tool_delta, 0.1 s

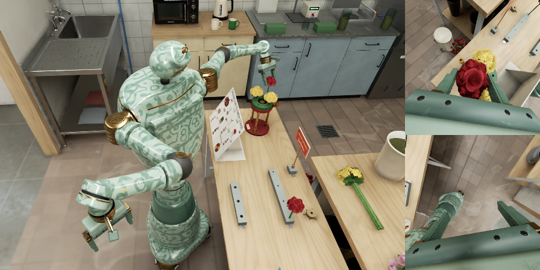R -256 805 393, 0 100 0, -70 0 -72, 110. L 443 959 1472, 29 87 -41, -81 0 -58, 65. Base. Camera 2118, 1 70 72, 100 -2 0

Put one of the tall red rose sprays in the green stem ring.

R500500500 L495500508500500500498 B500500500
